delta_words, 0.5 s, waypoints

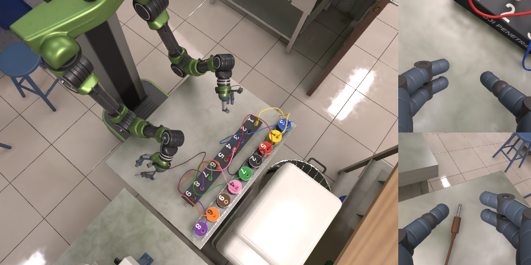R -251 1279 273, -79 58 -17, -40 -28 87, 36, tips 0 -27 146, 12 26 147, -12 26 147. L 154 1276 590, 25 94 -25, -27 -18 -95, 36, tips 0 27 145, 12 -26 147, -12 -26 147. Base. Camera 1369, 1 94 33, 100 -1 0

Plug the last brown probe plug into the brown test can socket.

R down 50 near 2 tipaway 3 ccw 1 open 1t500500500i500501500m500500500 L up 1 tipright 1 open 1i500500500m500500500 B500500500
